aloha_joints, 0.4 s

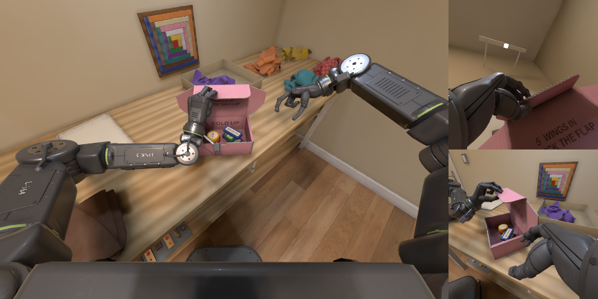R joints 86 53 -83 74 136 -74 -18, 541 -212 952, -46 44 -77, 69 72 0, 52, tips 13 7 105, 20 72 105, 5 71 105, -8 34 55, -18 32 51. L joints 71 40 -97 117 -61 -72 117, 557 38 1007, 94 -34 -9, -10 -1 -100, 4, tips 13 -31 103, 24 -47 104, 6 -48 106, -9 -36 46, -18 -35 43. Torso joints 616. Base. Head 0 52. Camera 128 0 1279, 61 0 -79, 0 -100 0
[1.234, 0.694, -1.692, 2.038, -1.059, -1.263, 2.043, 0.05, 0.013, -0.031, 0.103, 0.024, -0.047, 0.104, 0.006, -0.048, 0.106, -0.009, -0.036, 0.046, -0.018, -0.035, 0.043, 1.503, 0.931, -1.445, 1.288, 2.367, -1.284, -0.321, 0.65, 0.013, 0.007, 0.105, 0.020, 0.072, 0.105, 0.005, 0.071, 0.105, -0.008, 0.034, 0.055, -0.018, 0.032, 0.051, 0.616, 0.000, 0.000, 0.000, 0.001, 0.909]

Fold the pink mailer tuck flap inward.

[1.103, 0.671, -1.624, 1.950, -1.214, -1.227, 2.081, 0.46, 0.012, -0.017, 0.104, 0.020, -0.068, 0.104, 0.005, -0.067, 0.104, -0.009, -0.034, 0.052, -0.018, -0.034, 0.047, 1.503, 0.931, -1.445, 1.288, 2.367, -1.284, -0.322, 0.39, 0.013, 0.018, 0.104, 0.020, 0.062, 0.105, 0.005, 0.062, 0.105, -0.008, 0.034, 0.055, -0.018, 0.033, 0.050, 0.617, 0.000, 0.000, 0.000, 0.001, 0.909]
